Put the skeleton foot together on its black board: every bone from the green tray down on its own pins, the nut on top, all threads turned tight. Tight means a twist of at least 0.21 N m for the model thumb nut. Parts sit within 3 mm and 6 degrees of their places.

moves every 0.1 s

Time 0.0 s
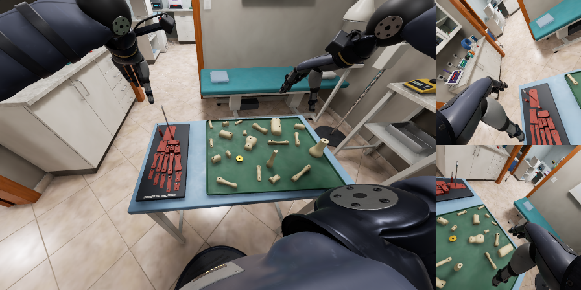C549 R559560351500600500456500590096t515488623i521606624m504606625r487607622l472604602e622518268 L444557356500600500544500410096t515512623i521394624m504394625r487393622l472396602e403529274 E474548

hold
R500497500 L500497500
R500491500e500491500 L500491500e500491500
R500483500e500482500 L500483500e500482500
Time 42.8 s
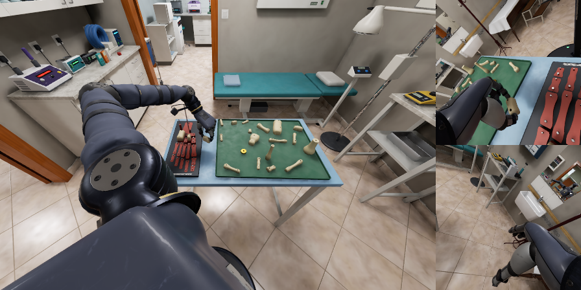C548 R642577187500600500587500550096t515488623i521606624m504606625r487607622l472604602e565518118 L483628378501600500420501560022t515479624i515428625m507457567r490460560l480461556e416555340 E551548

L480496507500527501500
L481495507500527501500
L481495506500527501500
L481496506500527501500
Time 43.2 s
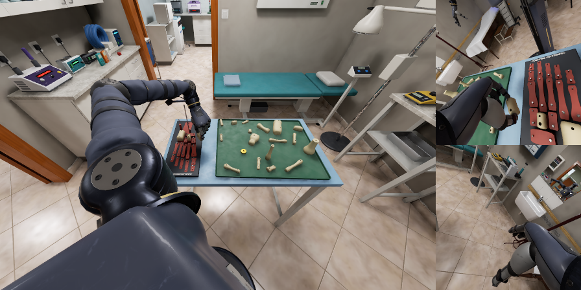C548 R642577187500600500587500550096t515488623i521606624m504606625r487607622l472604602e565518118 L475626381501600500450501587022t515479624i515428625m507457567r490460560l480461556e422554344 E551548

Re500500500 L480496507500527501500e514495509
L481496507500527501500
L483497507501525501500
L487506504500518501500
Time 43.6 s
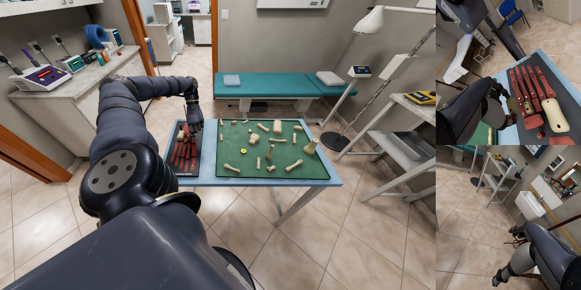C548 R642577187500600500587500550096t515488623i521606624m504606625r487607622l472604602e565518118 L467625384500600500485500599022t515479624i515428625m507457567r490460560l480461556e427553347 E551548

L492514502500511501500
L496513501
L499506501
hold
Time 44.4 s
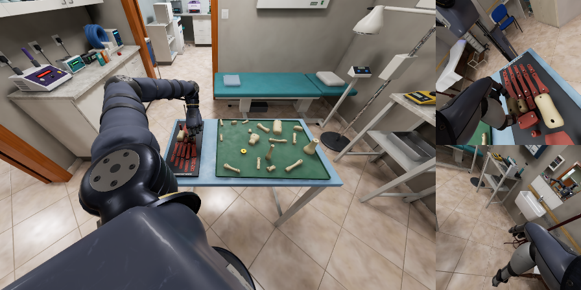C548 R642577187500600500587500550096t515488623i521606624m504606625r487607622l472604602e565518118 L466630384499600500491500600022t515479624i515428625m507457567r490460560l480461556e429554349 E551548

L501504500
L500503500
L500503500
L500502500
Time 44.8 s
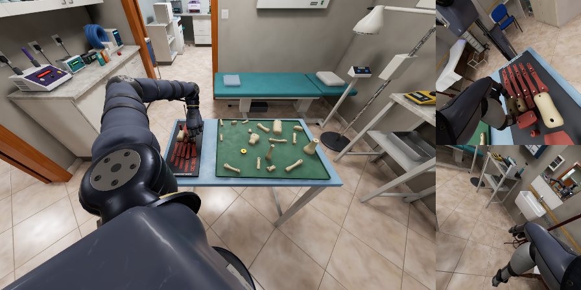C548 R642577187500600500587500550096t515488623i521606624m504606625r487607622l472604602e565518118 L466632384499600500491500600022t515479624i515428625m507457567r490460560l480461556e430554349 E551548

hold
hold
L500500500t500494499i500506499
L500501500t500498500i500502500
Lt500501500i500499500
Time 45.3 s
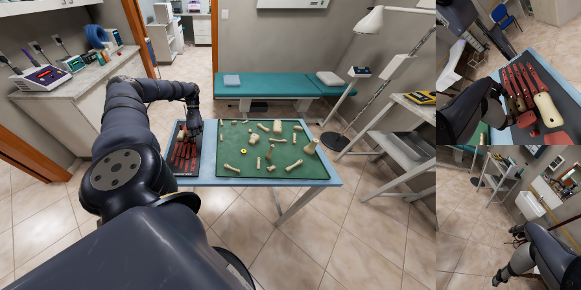C548 R642577187500600500587500550096t515488623i521606624m504606625r487607622l472604602e565518118 L466632384499600500491500600023t515480625i515427626m507457567r490460560l480461556e430554349 E551548

Lt500502500i500498500
Lt500503500i500497500
L500499500t500503500i500497500
L500494500m500500502r500500501l500500501
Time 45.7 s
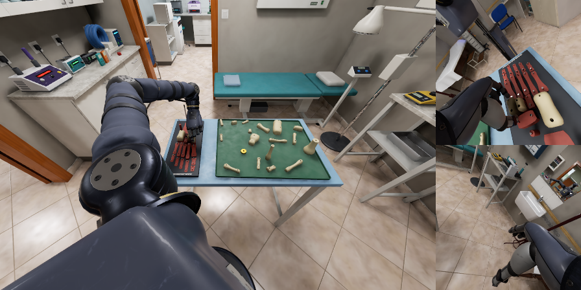C548 R642577187500600500587500550096t515488623i521606624m504606625r487607622l472604602e565518118 L466632384499600500491500600028t515483625i515424626m507457567r490460560l480461556e430554349 E551548

L500489500m500500504r500500502
L500487500m500500505l500500502
L499487500m500500505r500500502
L500485500r500500502
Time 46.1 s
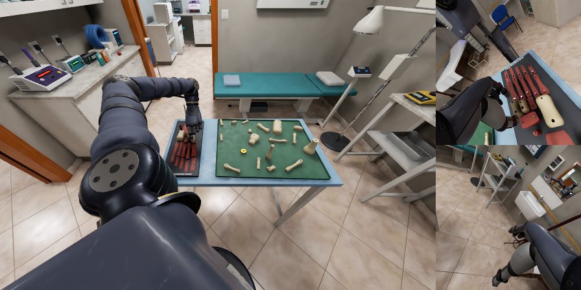C548 R642577187500600500587500550096t515488623i521606624m504606625r487607622l472604602e565518118 L466627384499600500491500600029t515483625i515423626m507457572r491460562l479462558e429553348 E551548

L501484500r500500502l500500501
L500489500r500500502l500500501
Lr500500502
Ll500499501
Lr499500502
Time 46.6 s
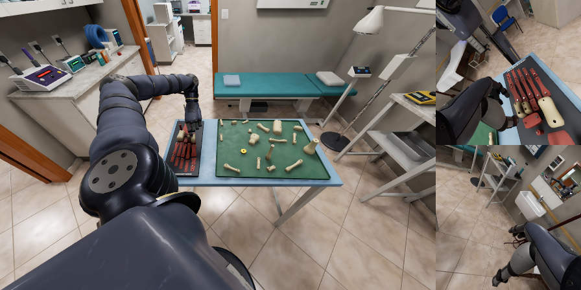C548 R642577187500600500587500550096t515488623i521606624m504606625r487607622l472604602e565518118 L466623384499600500491500600029t515483625i515423626m507457574r491460565l479461559e427553348 E551548

hold
B508500500
B523500500
B538500501
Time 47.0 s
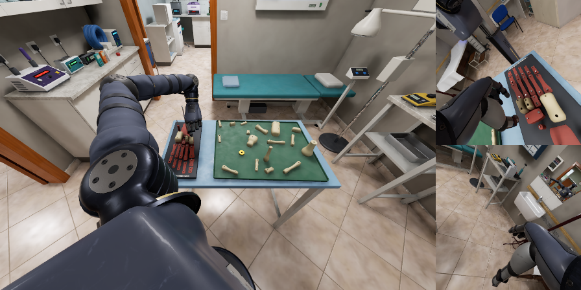C548 R642577188500600501587499550096t515488623i521606624m504606625r487607622l472604602e567518120 L466622385500600500491500600029t515483625i515423626m507457574r490460566l479461560e429553349 E551548

B549500501
B555500501
B556500501
B552500501
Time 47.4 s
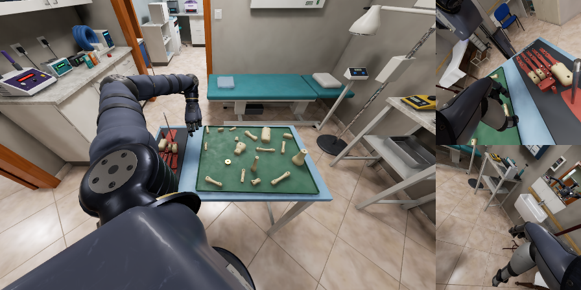C548 R642578187500600500587500550096t515488623i521606624m504606625r487607622l472604602e562518116 L466623384499600500491500600029t515483625i515423626m507457574r490460566l479461560e425553345 E551548

L498499498 B544500500
B531500500
B515500500
B503500492
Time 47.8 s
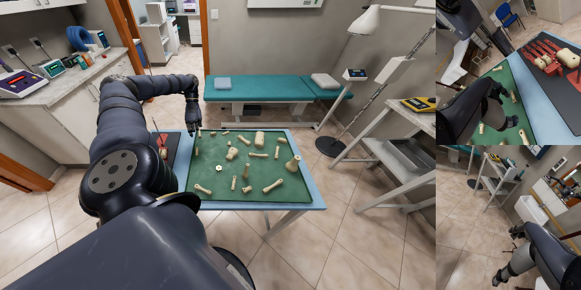C548 R642578187499600500587501550096t515488623i521606624m504606625r487607622l472604602e563518117 L465623384499600499491501600029t515483625i515423626m507457574r490460566l479461560e426553346 E551548

B499500478
R497498496 L499498498 B499500467
B500500471
B500500485
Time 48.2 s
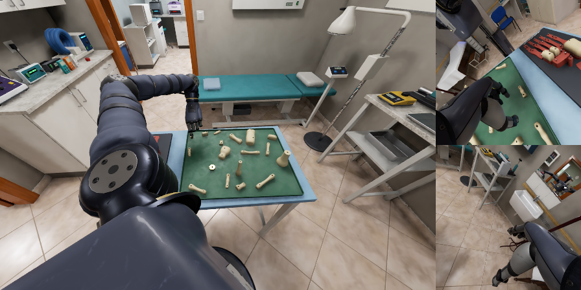C548 R642577187500600500587500550096t515488623i521606624m504606625r487607622l472604602e565518119 L466622384499600500491500600029t515483625i515423626m507457574r490460566l479461560e427553348 E551548

R501501502 L499501501
hold
L497500499
hold
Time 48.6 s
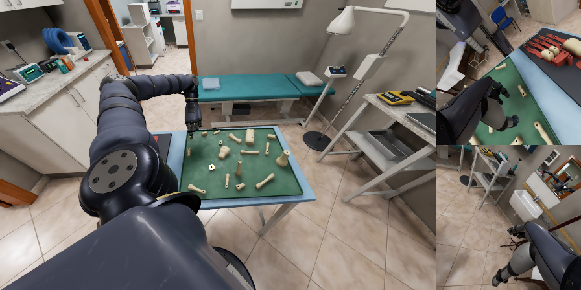C548 R642577187500600500587500550096t515488623i521606624m504606625r487607622l472604602e565518118 L466623384500600500491500600029t515483625i515423626m507457574r490460566l479461560e428553348 E551548

hold
hold
hold
hold
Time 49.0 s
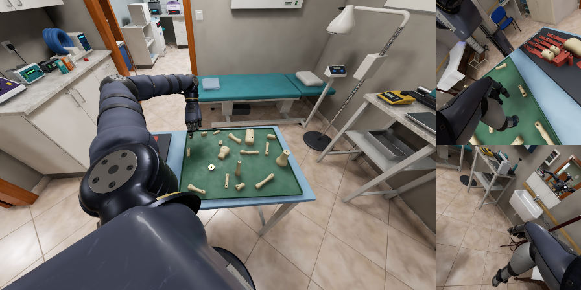C548 R642577187500600500587500550096t515488623i521606624m504606625r487607622l472604602e565518118 L466623384499600500491500600029t515483625i515423626m507457574r490460566l479461560e427553348 E551548

hold
Lm500500501
Lt500503501i501495501m499500506
Lt500513501i503485501m499496523
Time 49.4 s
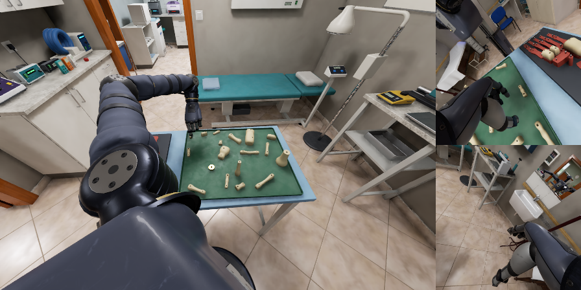C548 R642577187500600500587500550096t515488623i521606624m504606625r487607622l472604602e565518118 L466623384499600500491500600032t515485625i515420626m506457578r490460566l479461560e427553348 E551548

Lt500522500i505478500m498473543
Lt501524498i506480499m500449545
Lt501517497i506487498m500443527
Li504493498m502465507
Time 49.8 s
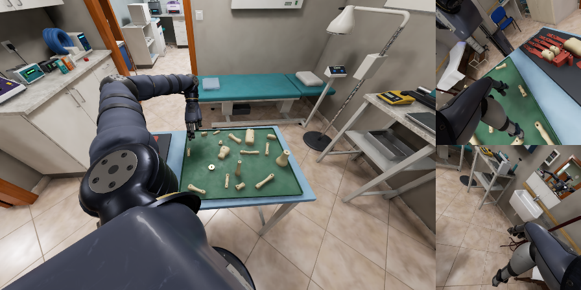C548 R642577187500600500587500550096t515488623i521606624m504606625r487607622l472604602e565518118 L466623384499600500491500600094t515510624i522398625m505404626r490460566l479461560e427553348 E551548

Lt500503499m501482499
hold
hold
hold
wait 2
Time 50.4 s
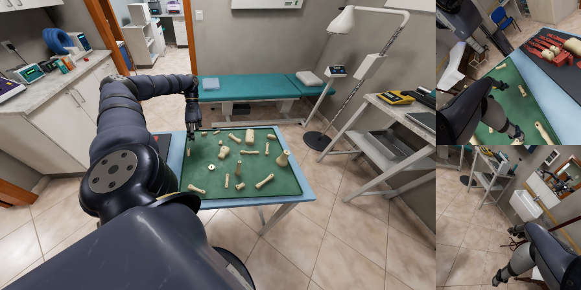C548 R642577187500600500587500550096t515488623i521606624m504606625r487607622l472604602e565518118 L466623384499600500491500600096t515512623i523397625m506394625r490460566l479461560e427553348 E551548

L504499500500498500500t500488501i500506500m500508500
L509498501500496500500t500483501i500511500m500512500
L512499502500494501500m500512500
L513500502500493501500t500488500i501510499m500512500
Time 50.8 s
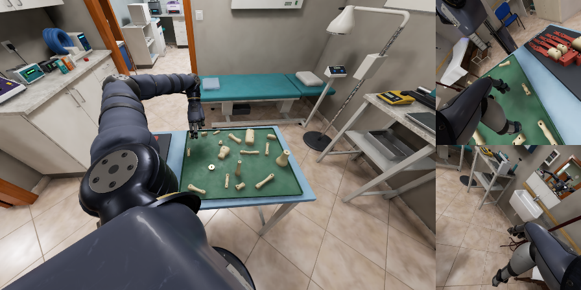C548 R642577187500600500587500550096t515488623i521606624m504606625r487607622l472604602e565518118 L469622385499600500485500599074t515496624i523408625m506406625r490460566l479461560e429553348 E551548

L517501502500492500500i501505500m500512500
L522502503500490500500i500506500m500505500
L529503504500486501500i500505500m500505500
L538504505499482501500t500495500i500503500m501500500r500499499l500500499
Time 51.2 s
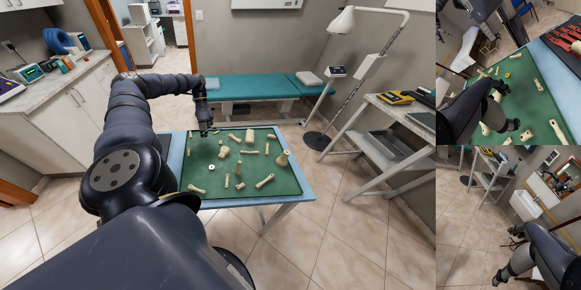C548 R642577187500600500587500550096t515488623i521606624m504606625r487607622l472604602e565518118 L480623386498600499467500594060t515490624i524415625m506415625r490460566l479461560e434553351 E551548

L546504507499478502500t500499500i500502500m500502500r500499500l500501500
L551505507499475502500t500496500i500502500m500502500r500500499l500500499
L554505507499474502500t500502500i500501500m500501500r500500501l500500501e525500509
L554505508499474501500e526499507
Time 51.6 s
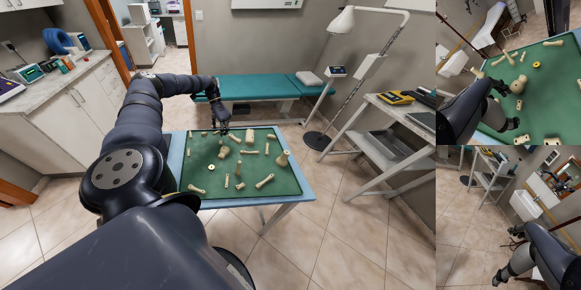C548 R642577187500600500587500550096t515488623i521606624m504606625r487607622l472604602e565518118 L502626389495600495436500576056t515488624i524417625m506417625r490460566l478461559e444554355 E551548

L554505508499474501500e526500506
L553506508499474501500l501500500e524505504
L553506508499474501500e524508504
L553506508499474501500
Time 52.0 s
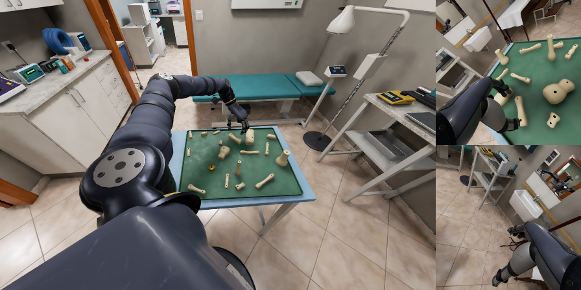C548 R642577187500600500587500550096t515488623i521606624m504606625r487607622l472604602e565518118 L525628393495599491412500547058t515490624i524417625m506416625r490460566l479461560e456555357 E551548

L551505507499475500500
L546506506499477500500
L532510505499484500500
L518514503500491500500
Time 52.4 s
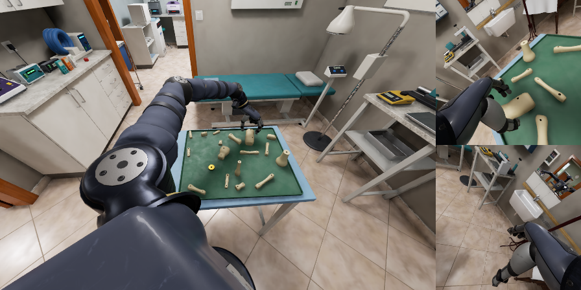C548 R642578187500600500587500550096t515488623i521606624m504606625r487607622l472604602e565518119 L542632395497599487402500520058t515490624i524417625m506416625r490460566l479461560e466558358 E551548

L507511502
L501504501501499499500
hold
hold
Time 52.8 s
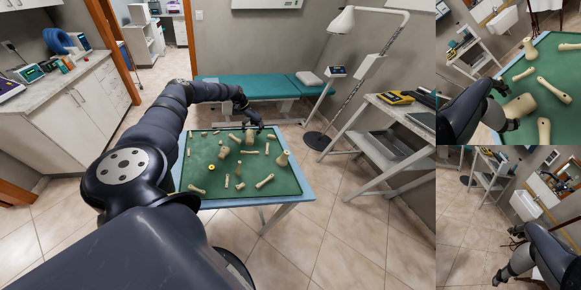C548 R642577187500600500587500550096t515488623i521606624m504606625r487607622l472604602e565518118 L543634395498599488402500518058t515490624i524417625m506416625r490460566l479461560e468560357 E551548

L500506500
L500512500500500501500
L500514500
L501512500
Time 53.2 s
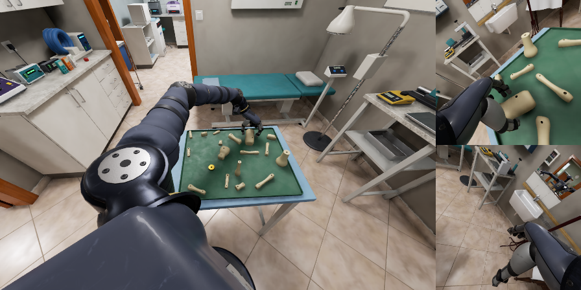C548 R642577187500600500587500550096t515488623i521606624m504606625r487607622l472604602e565518118 L543638395497599488402500518058t515490624i524417625m506416625r490460566l479461560e469562357 E551548

L500511499
L500509500e500509498
hold
L500502500
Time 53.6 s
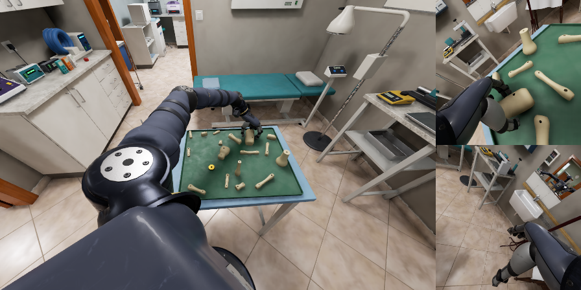C548 R642577187500600500587500550096t515488623i521606624m504606625r487607622l472604602e565518118 L543641395497599488402500518058t515490624i524417625m506416625r490460566l479461560e470565357 E551548

hold
hold
Lt500496500i500505500m500504500
Lt500495500m500505500
Lt500495500i500505500m500505500
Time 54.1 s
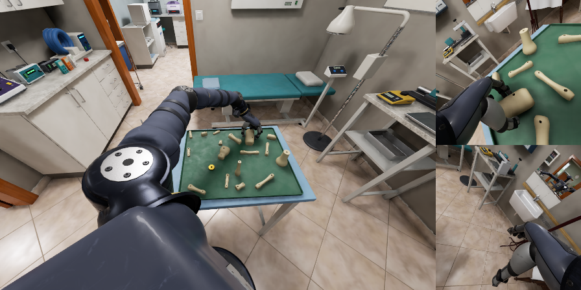C548 R642577187500600500587500550096t515488623i521606624m504606625r487607622l472604602e565518118 L543642395497599488402500518051t515486624i524421625m506420625r490460566l479461560e470565357 E551548

Lt500496500i500505500m500505500
Lt500496500i500505500m500505500
Lt500496500i499500500m500505500
Lt500501500i500499500m500505500
Lt500497500i500502500m500501500
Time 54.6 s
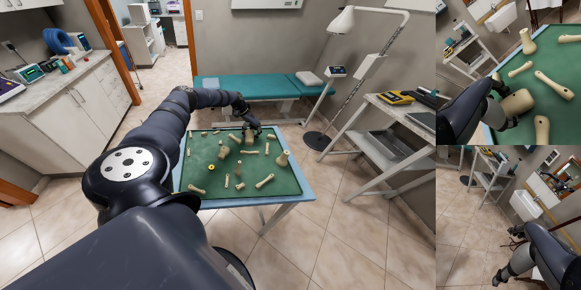C548 R642577187500600500587500550096t515488623i521606624m504606625r487607622l472604602e565518118 L543641395497599488402500518045t515484624i524423625m506425626r490460566l479461560e470565357 E551548

Lt500490499i500506500m500504499r500500498l500500498
Lt501483497i499509499m500506498r500500497
Lt501482497m500508498l501500497
Lt501481496i499510498m500509497r500500497
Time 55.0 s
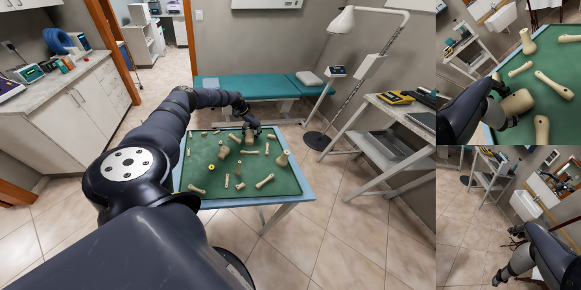C548 R642577187500600500587500550096t515488623i521606624m504606625r487607622l472604602e565518118 L543641395497599488402500518043t515483624i524425626m506426625r490460564l479461558e470565357 E551548

Lr500500497l501499497
hold
Lr500500497l500500498
Ll501501501
hold
Ll501501501
Ll501501501
hold
Ll501501501
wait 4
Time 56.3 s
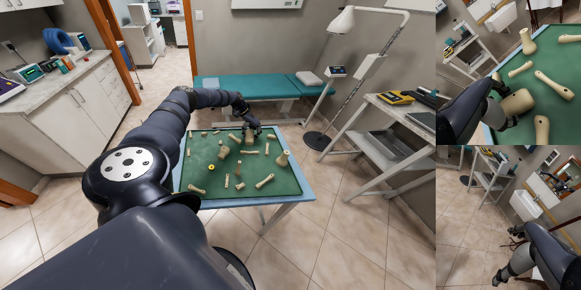C548 R642577187500600500587500550096t515488623i521606624m504606625r487607622l472604602e565518118 L543642395497599488402500518042t515482624i524425625m507426625r490460560l480462556e470565357 E551548

L500494500
L500488500
L498484500
L495484500
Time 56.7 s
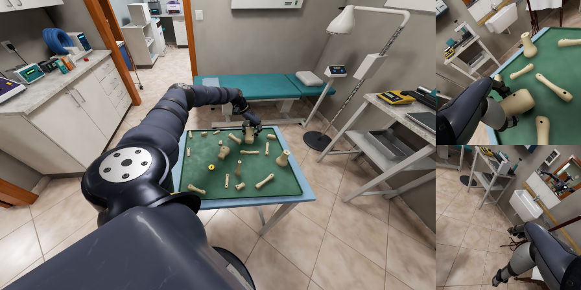C548 R642577187500600500587500550096t515488623i521606624m504606625r487607622l472604602e565518118 L543637395497599488402500518042t515482624i524425625m507426625r490460560l480462556e468563357 E551548

L488485499
L480486498500499500500
L469484497
L460481497500498500500
